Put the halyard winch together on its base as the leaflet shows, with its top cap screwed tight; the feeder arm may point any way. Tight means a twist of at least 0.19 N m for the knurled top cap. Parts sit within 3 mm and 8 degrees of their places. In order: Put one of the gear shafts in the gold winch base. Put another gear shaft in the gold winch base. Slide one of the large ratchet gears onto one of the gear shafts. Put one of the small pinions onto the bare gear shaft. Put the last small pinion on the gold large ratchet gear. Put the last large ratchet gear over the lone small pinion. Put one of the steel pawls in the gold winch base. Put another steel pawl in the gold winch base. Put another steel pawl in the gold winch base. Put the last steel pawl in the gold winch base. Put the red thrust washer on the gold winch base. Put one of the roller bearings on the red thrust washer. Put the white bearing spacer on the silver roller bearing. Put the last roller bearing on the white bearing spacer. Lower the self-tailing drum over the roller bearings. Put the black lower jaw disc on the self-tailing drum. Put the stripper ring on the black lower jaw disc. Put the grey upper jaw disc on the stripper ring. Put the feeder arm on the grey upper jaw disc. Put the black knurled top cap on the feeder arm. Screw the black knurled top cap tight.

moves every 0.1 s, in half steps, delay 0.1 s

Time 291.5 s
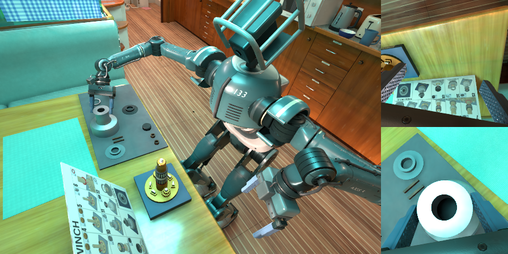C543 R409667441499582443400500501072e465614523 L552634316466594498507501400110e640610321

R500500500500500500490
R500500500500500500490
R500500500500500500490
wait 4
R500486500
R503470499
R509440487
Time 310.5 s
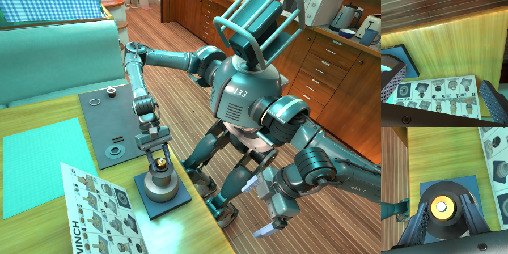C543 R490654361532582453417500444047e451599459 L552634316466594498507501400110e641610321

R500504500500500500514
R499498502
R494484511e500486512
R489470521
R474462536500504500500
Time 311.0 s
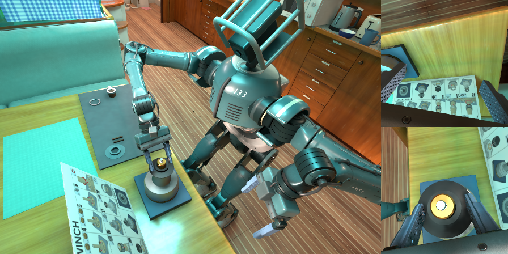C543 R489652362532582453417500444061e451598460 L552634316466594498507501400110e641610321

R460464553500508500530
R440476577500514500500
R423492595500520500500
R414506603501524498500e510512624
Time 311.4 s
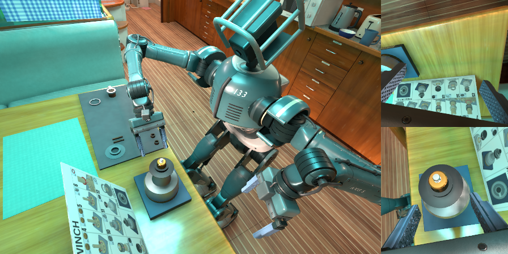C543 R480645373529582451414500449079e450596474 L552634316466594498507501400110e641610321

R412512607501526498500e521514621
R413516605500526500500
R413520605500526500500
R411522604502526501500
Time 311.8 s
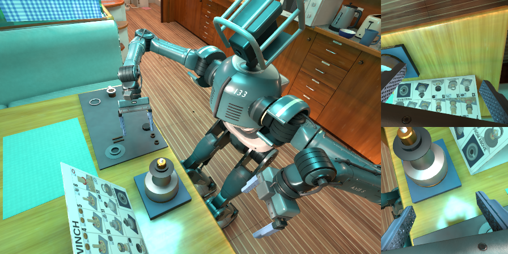C543 R461647396519582446406500466091e454600501 L552634316466594498507501400110e641610321

R411522604502526501500
R414524603500526500500
R413526605500528500500
R414528603503528499500
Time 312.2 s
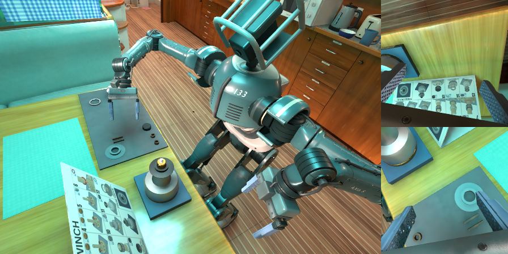C543 R442652419508582443401500485091e464606521 L552634316466594498507501400110e641610321

R412530603503526499500
R412530603500526500500
R413532605500528500500
R413534605500528500500
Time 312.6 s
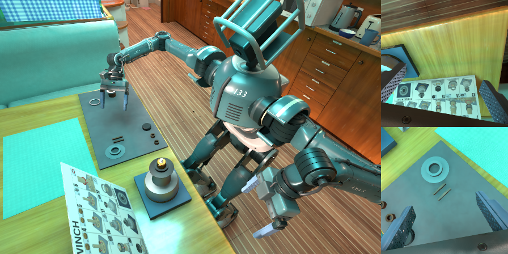C543 R423658441497582443400500505091e472610531 L552634316466594498507501400110e641610321

R414534603502528501500
R415536602502528501500
R415538602501528503500
R415542602500526500500
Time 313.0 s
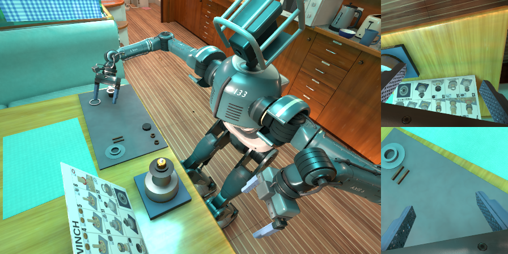C543 R405666463486582445403501526091e476612534 L552634316466594498507501400110e641610321

R416544600500526500500
R420550593502526501500e470500472 Le499500502
R430552583502522501500e467502468
R452544556501516503500e472508471
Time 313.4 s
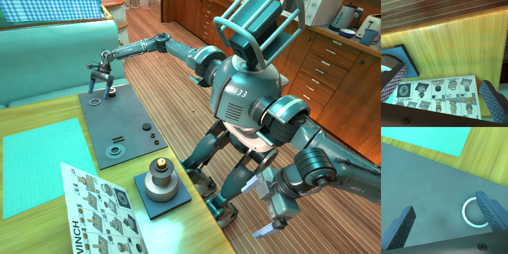C543 R387676485475582448410501544091e472612530 L552634316466594498507501400110e641610321

R473536529e482510479
R490520510502504501500
R496508503
hold
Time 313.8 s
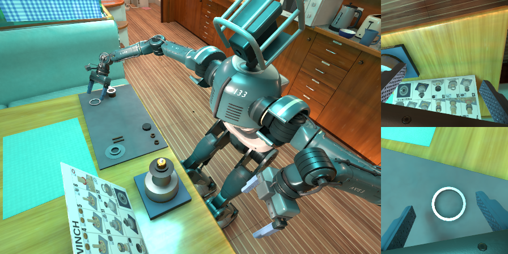C543 R380683493471582450414500551091e467614525 L552634316466594498507501400110e640611320

hold
R497508496500500500482
R494516494
R491526491
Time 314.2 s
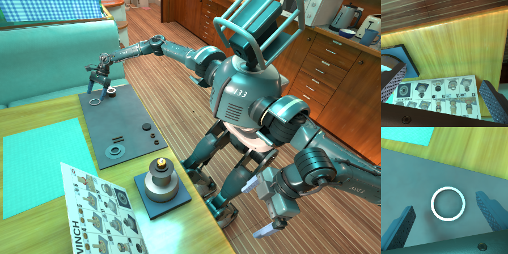C543 R379684493470582451414500551089e467614525 L552634316466594498507501400110e640610320

R490532490
R492528493
R497522496
hold
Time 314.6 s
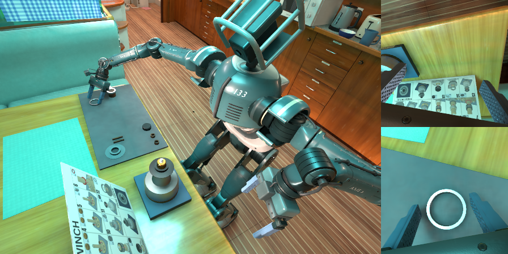C543 R378690491471582451414500551073e464617521 L552634316466594498507501400110e640610320

R500504500500500500460
R500500500500500500460
R500500500500500500460
R500500500500500500460
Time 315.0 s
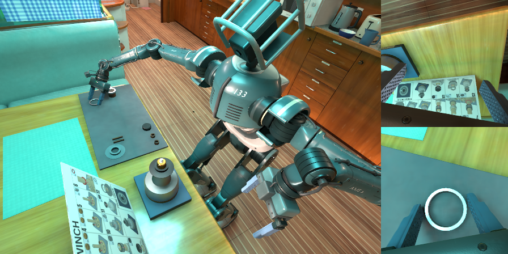C543 R378692491471582451414500551061e463617520 L552634316466594498507501400110e640610320

R500500500500500500490
R500500500500500500490
R500500500500500500490
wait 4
R505486496
R513472484
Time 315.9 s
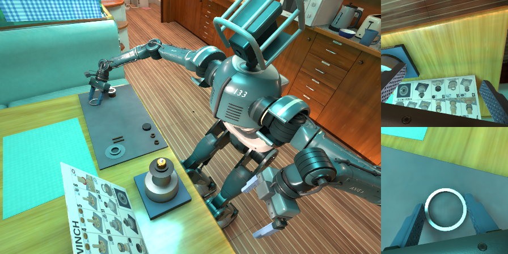C543 R378692491471582451414500551059e463617520 L552634316466594498507501400110e640610320

R534458459500498500500
R555450432498496499500
R572446414498494499500
R581444405498494499500
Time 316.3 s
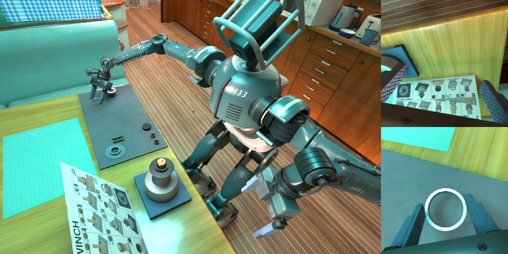C543 R387682480471582450413500550059e469613528 L552634316466594498507501400110e640610320

R583444402498494499500
R584446400498494499500
R584448400499492497500
R585448398499492497500
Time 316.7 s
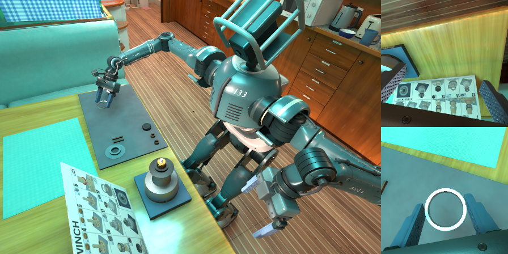C543 R405670459473582449411500546059e477612534 L552634316466594498507501400110e640610320

R585448398500494500500
R585450398500494500500
R584452400499494497500e468480471 Le500502500
R582454399499494497500e460474460
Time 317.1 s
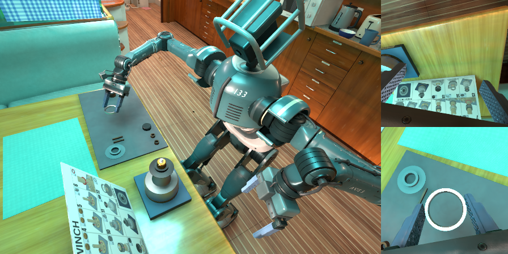C543 R423659438476582448409499542059e474611533 L552634316466594498507501400110e640610320

R585454398498494499500
R587456399500494500500e452468437 Le503494504
R585456398500494500500e448458424
R585458398500494500500e449454410
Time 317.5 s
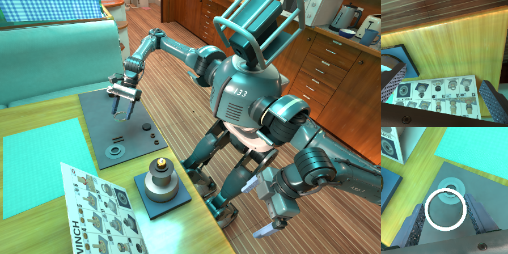C543 R441649416478582447407499538059e465605522 L552634316466594498507500400110e640610320

R586460397498494499500e453454399
R586462397498494499500e460452389
R589466396498494499500e470452379
R589470396498494499500e483450372
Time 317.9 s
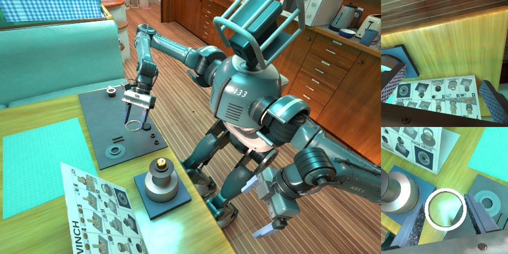C543 R460641394480582446406500534059e454594500 L552634316466594498507501400110e641610321

R589476396500494500500
R589484396500492500500
R584502400
R576518411498494499500e519492385
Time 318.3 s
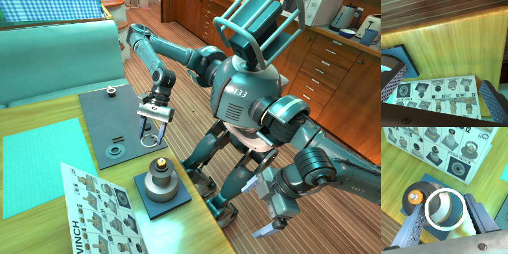C543 R479637371483582446404500529059e453585471 L552634316466594498507500400110e640610321

R549532443
R522536473
R505524491
hold
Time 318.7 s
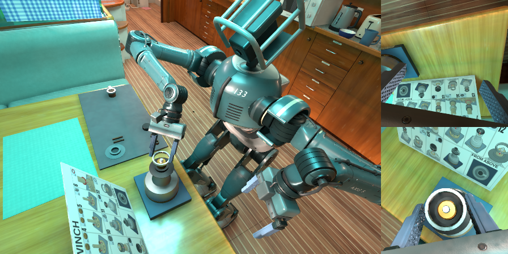C543 R489643361485582445404500527059e456585453 L552634316466594498507501400110e641610321

hold
hold
R499512502
R501522503
R501528503
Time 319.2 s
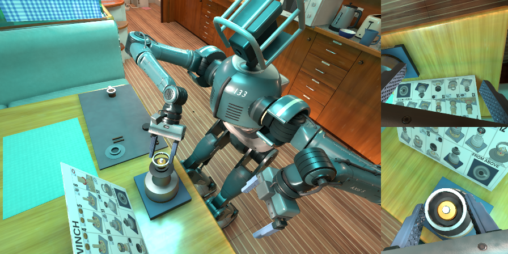C543 R488644361484582445404500527059e455587453 L552634316466594498507501400110e641610321

R500524500
R500516500
hold
hold
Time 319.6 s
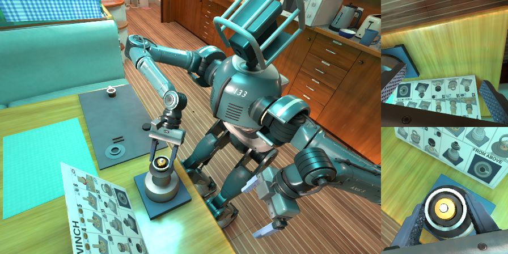C543 R488649361485582445404500527059e455589452 L552634316466594498507501400110e641610321

hold
R500500500
R500504500
R501510498
R501512498
R500510500
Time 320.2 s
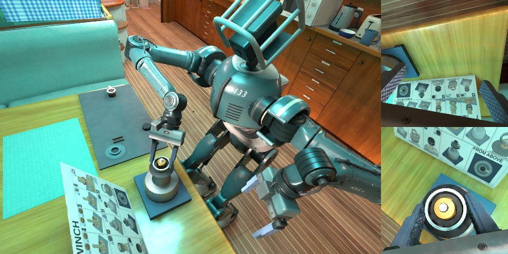C543 R489651361485582445404500527059e454590452 L552634316466594498507501400110e641610321

R500510500
R500512500
R500512500
hold
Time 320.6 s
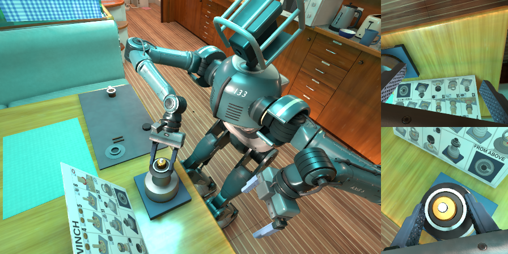C543 R489653361485582445404500527059e454592451 L552634316466594498507501400110e641610321

R500506500
hold
hold
R500502500500500500514
R501498503500500500513
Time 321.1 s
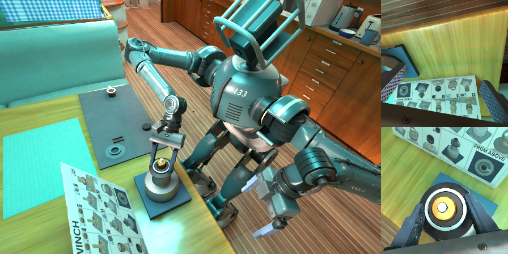C543 R489653361484582444404500527059e454592451 L552634316466594498507501400110e641610321

R501482510e500486512
R504468523e501474523
R495464538e495478543
R478468554500500500506e489484567
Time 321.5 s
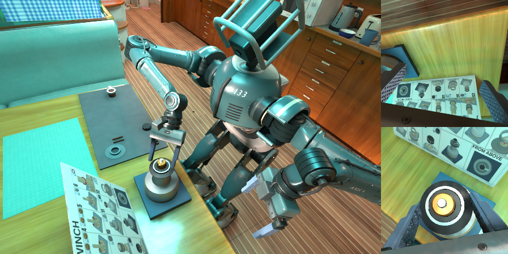C543 R489650363484582444404500527072e454589453 L552634316466594498507501400110e641610321

R445496568e482504595
R415528577e480528617
R398548574501500498500e486544618
R396556569e495548609
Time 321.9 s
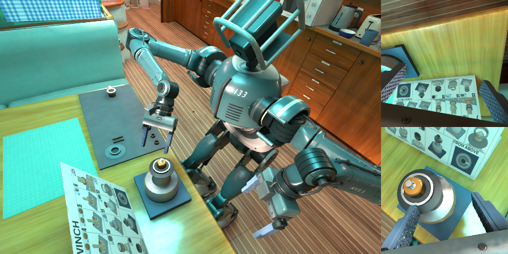C543 R478649377484581444404500527078e451590473 L552634316466594498507501400110e641610321

R397562564e504546598
R399566561e510540583
R399570559
R400570557
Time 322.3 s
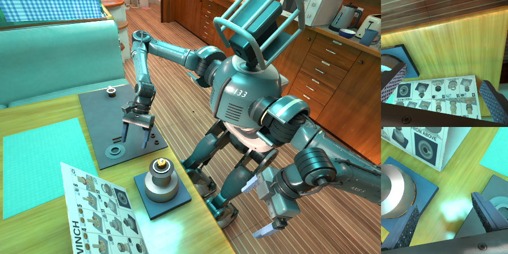C543 R456662391485582444404500527078e451600494 L552634316466594498507501400110e641610321

R405570553502500501500
R415568547
R441554534
R464538519e500508500
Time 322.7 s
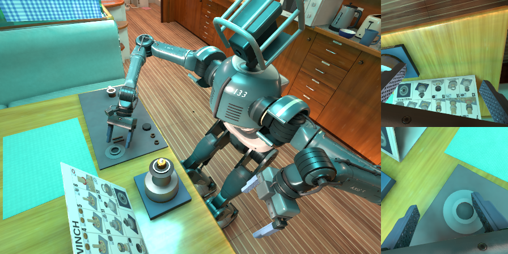C543 R435677402485582445404500527078e454607503 L552634316466594498507501400110e640610321

R485518508
R495504502
hold
hold
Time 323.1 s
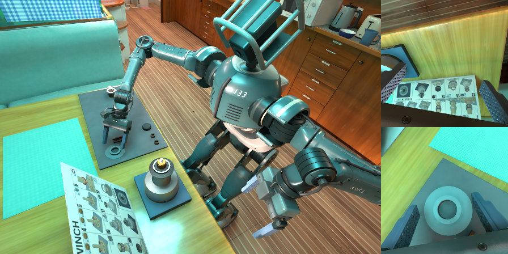C543 R431682405485582445404500527078e454609503 L552634316466594498507501400110e640610320

R500508500500500500482
R500516500
R501526498
R501532498
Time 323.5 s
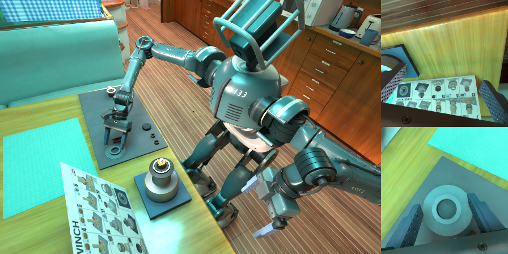C543 R431685405485582445404500527063e454609503 L552634316466594498507501400110e640610320

R502530501
R499520502
R500510500
R500502500500500500460
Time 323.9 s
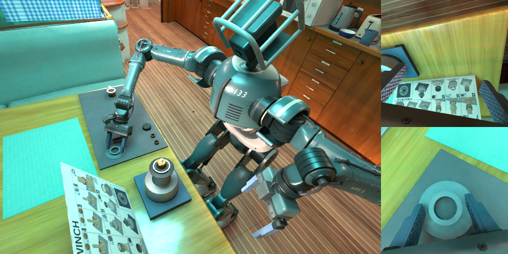C543 R431690405485582445404500527060e453612502 L552634316466594498507501400110e640610320

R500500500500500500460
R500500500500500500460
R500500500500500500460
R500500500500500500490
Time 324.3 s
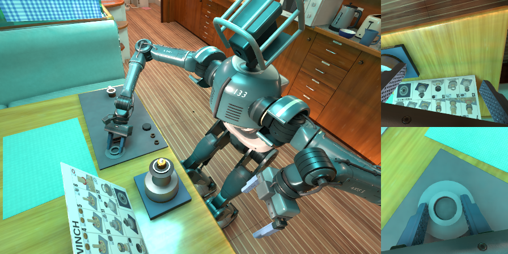C543 R431690405485582445404500527048e453612502 L552634316466594498507501400110e640610320

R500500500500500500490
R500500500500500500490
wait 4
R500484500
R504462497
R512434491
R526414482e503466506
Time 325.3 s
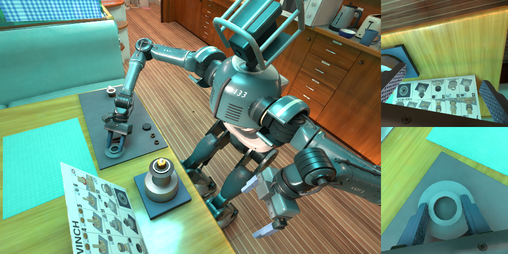C543 R431687405485582445404500527048e453611503 L552634316466594498507501400110e640610320

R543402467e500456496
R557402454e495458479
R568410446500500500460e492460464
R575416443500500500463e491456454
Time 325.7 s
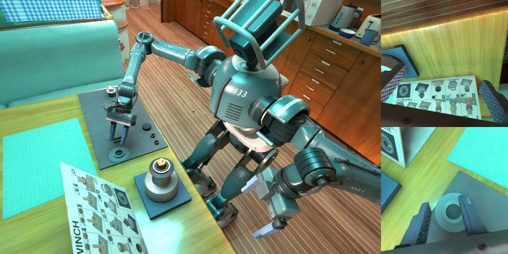C543 R440667398484582445404500527038e453603501 L552634316466594498507501400110e641610321

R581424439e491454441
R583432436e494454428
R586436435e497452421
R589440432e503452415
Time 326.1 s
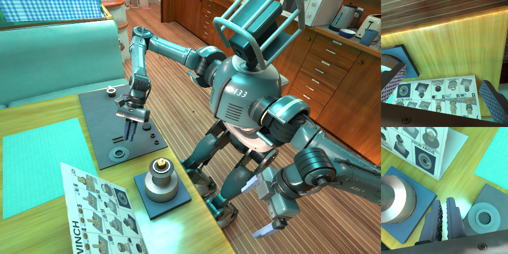C543 R456650385484582445404500527004e452593489 L552634316466594498507501400110e640610321

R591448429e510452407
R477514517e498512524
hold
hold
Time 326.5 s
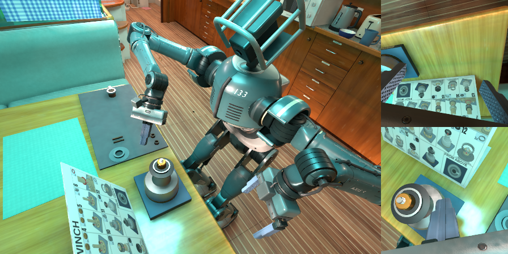C543 R468642376484582446404499527000e452587478 L553635315466594498507501400110e641610321

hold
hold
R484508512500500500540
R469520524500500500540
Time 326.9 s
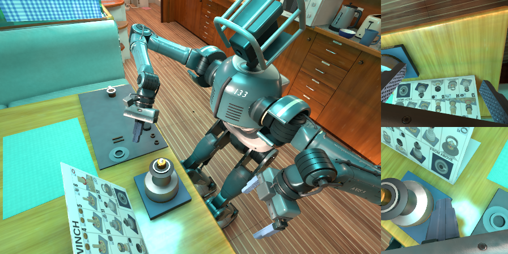C543 R463645380484582445404500527000e452589482 L552634316466594498507501400110e641610321

R452548538500500500540
R439574549500500500540
R428592557500500500540
R428600557500500500540e506548551
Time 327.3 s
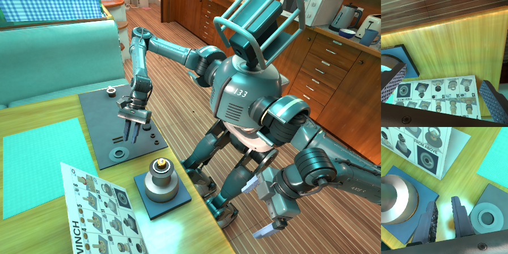C543 R454655388484582445404500527027e451596491 L552634316466594498507501400110e641610321

R435602553500500500540e507540538
R440594547500500500534
R459572534
R476548519501502503500 L500500500
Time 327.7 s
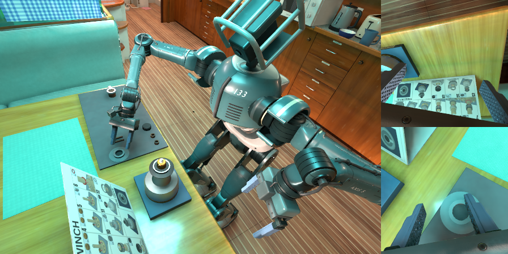C543 R440676399485582445404500527063e453606500 L552634316466594498507501400110e641610321

R491524509
R496508503500500500500
hold
hold
